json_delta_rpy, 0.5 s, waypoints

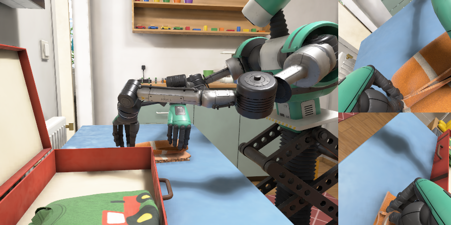R 463 87 45, 0 -18 -98, 2 98 -18, 0, tips 11 42 124, 22 52 126, 3 54 127, -13 47 121, -28 49 110. L 641 104 47, 1 -6 -100, -14 99 -6, 0, tips 17 -39 125, 22 -52 126, 9 -54 127, -13 -47 122, -27 -49 110. Base. Camera 630 948 304, -13 -98 -17, -99 13 1

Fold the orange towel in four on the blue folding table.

{"right": {"position": {"x": -5.3, "y": 17.1, "z": -8.1}, "rotation": {"roll": -1.4, "pitch": 0.2, "yaw": 1.4}, "thumb": {"thumb_x": 9.3, "thumb_y": 39.3, "thumb_z": -23.4}, "index": {"index_x": -3.8, "index_y": -25.8, "index_z": -12.7}, "middle": {"middle_x": 2.4, "middle_y": -15.4, "middle_z": -8.5}, "ring": {"ring_x": 0.0, "ring_y": 0.3, "ring_z": 0.4}, "little": {"little_x": 0.1, "little_y": 0.4, "little_z": 0.0}}, "left": {"position": {"x": -2.9, "y": 13.0, "z": -8.2}, "rotation": {"roll": 1.0, "pitch": 0.5, "yaw": -1.3}, "thumb": {"thumb_x": 4.0, "thumb_y": -41.4, "thumb_z": -24.5}, "index": {"index_x": -4.4, "index_y": 25.6, "index_z": -13.3}, "middle": {"middle_x": -4.5, "middle_y": 15.1, "middle_z": -8.1}, "ring": {"ring_x": 0.0, "ring_y": -0.2, "ring_z": 0.0}, "little": {"little_x": 0.0, "little_y": 0.1, "little_z": 0.0}}, "base": {"forward": -0.1, "left": -0.1, "turn_left": 0.0}}
